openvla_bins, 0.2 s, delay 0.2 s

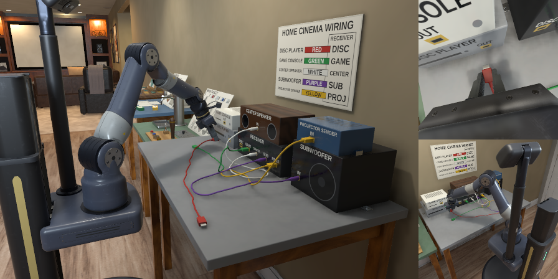R 27 -9 1431, 43 81 40, 38 24 -89, 20. Base. Camera 420, -1 -96 -26

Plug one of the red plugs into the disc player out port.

129 129 128 128 128 128 0 128 128 128
